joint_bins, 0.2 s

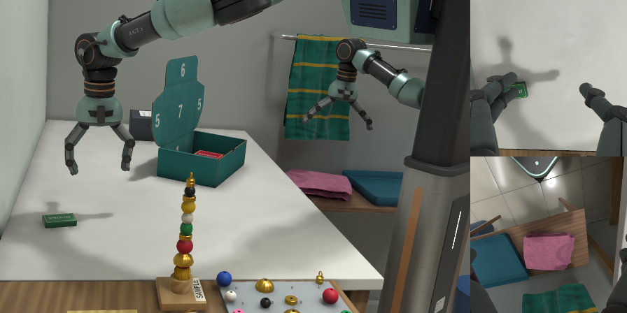R joints -15 -3 127 -5 -108 -47, 335 -238 914, 6 -4 -100, 72 70 2, 126, tips 0 -99 128, 12 99 131, -12 98 131. L joints -22 72 82 80 -65 51, 345 598 905, 2 -7 -100, -49 -87 5, 85, tips 0 52 146, 12 -51 147, -12 -50 147. Torso joints 828. Base. Camera -627 1259 1270, 65 -71 -27, -71 -69 11

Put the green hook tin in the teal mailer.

128 128 128 128 128 128 255 128 128 128 128 128 128 128 128 128 159 111 87 109 111 111 174 128 128 128 128 128 128 128 128 128 128 128 128 128
